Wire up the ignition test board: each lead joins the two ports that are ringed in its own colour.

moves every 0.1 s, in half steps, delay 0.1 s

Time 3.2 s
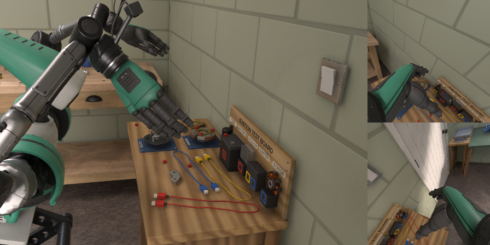C521 R495555419560561552544529415096t515488623i521606624m504606625r487607622l472604602e422570357 L478548546574559469465495406096t515512623i521394624m504394625r487393622l472396602e368553579

hold
R497492499e490490499 L497492499e491488494
R494474499e473466499 L493474497e476464482
R491456497501500497500e460442500 L489454498501500497500e465440473
R491444497e455428501 L489442498e466428470
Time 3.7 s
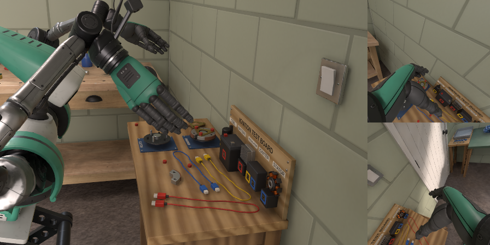C521 R495551419560561552544529415096t515488623i521606624m504606625r487607622l472604602e420567358 L478544546574559469465495406096t515512623i521394624m504394625r487393622l472396602e366549578

R494446499e460424505 L494444499e474426472
R501452502e466426506 L503454501e481430474
R506462501e469432504 L507462503e484436479
R506466501e472436504 L507466503e487438480
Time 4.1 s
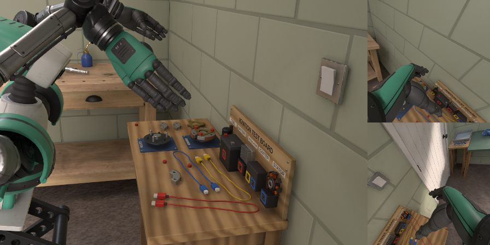C521 R494540419561560552544529415096t515488623i521606624m504606625r487607622l472604602e411551358 L477533546575559469465496406096t515512623i521394624m504394625r487393622l472396602e359534571

R506476501501500502500e477440501 L506476501e489440483
R506492501499500503500e485458503 L506494501499500503500e494460487
R504502502e492482503
hold
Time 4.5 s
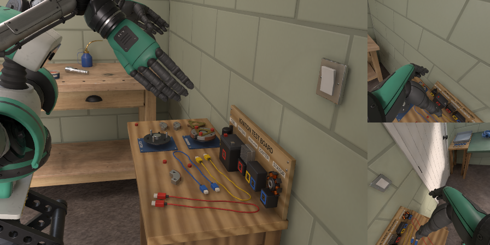C521 R495536419560561551544529415096t515488623i521606624m504606625r487607622l472604602e406539359 L478529546574560469465495406096t515512623i521394624m504394625r487393622l472396602e357522568

hold
L500496500
hold
Li499500500m500505500r500501500
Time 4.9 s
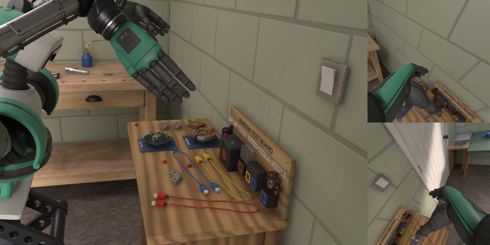C521 R496537419560561551543529415096t515488623i521606624m504606625r487607622l472604602e406539359 L478529546574560469465495406096t515512623i521394624m504394625r487393622l472396602e357523568

Li497500500m500529496r500518501l500505503
Li496500500m501553477r501547490l503533506
Li495500500m502553460r502563461l507560489
Lm502532455r502545449l507558460
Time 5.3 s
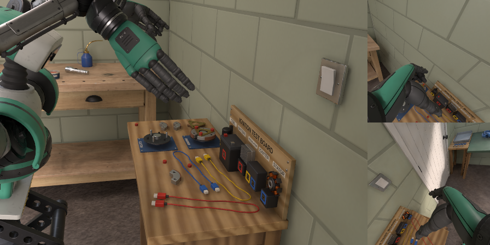C521 R496536419560561551543529415096t515488623i521606624m504606625r487607622l472604602e406539359 L478529546574560469465495406082t515512623i518395624m505436613r488427618l474416609e357523568

Lr501518457l502530454
Lm500501489r501502480l501506469
Lm500501496l501499491
Lr500500498l501500498
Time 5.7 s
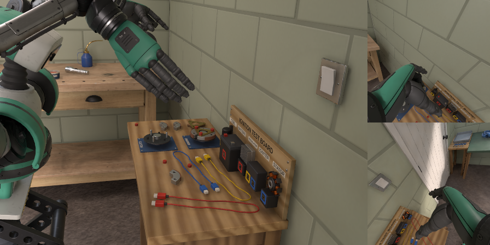C521 R495536419560561551543529415096t515488623i521606624m504606625r487607622l472604602e406539359 L478529546574560469465495406072t515512623i515395624m506456576r490459568l478461562e357523568

Lr500500498l501500498
hold
L500500500t500495502i500511502l500500498
L500504500t500489502i500517502e503506508
L500506500t500489501i500516501e505508511
Lt500488500i500511500
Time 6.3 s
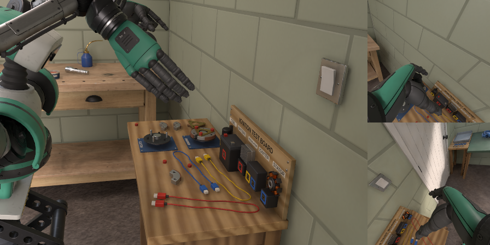C521 R495536419560561551543529415096t515488623i521606624m504606625r487607622l472604602e406539359 L478530546574560469465495406062t515507624i515405626m506457574r490460566l479461560e358523568

Lt500490500i500511500
Lt500489500i500512500
Lt500489500i500511500
Lt500490500i500512500
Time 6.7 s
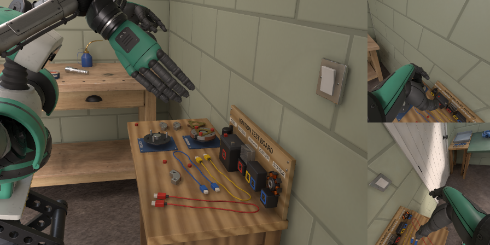C521 R495536419560561551543529415096t515488623i521606624m504606625r487607622l472604602e406539359 L478530546574560469465495406040t515494625i515420626m506457574r490460566l479461560e358524569

Lt500490500i500506500
Lt500491500i500506500
Lt500490500
Lt500493499i501511498l500500499 B500497499
